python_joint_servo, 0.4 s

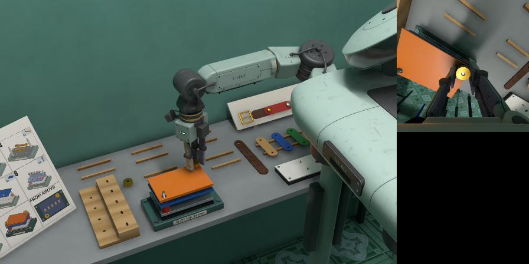R joints 17 109 -82 113 -69 90 60, 541 299 901, -1 0 -100, 62 -78 -1, 27. Torso joints 594. Base. Camera -557 571 1774, 80 -21 -57, -29 -96 -5
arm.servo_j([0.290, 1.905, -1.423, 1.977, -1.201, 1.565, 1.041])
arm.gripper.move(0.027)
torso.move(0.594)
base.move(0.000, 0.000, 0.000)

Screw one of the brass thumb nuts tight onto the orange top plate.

arm.servo_j([0.293, 1.895, -1.420, 1.973, -1.204, 1.570, 1.889])
arm.gripper.move(0.017)
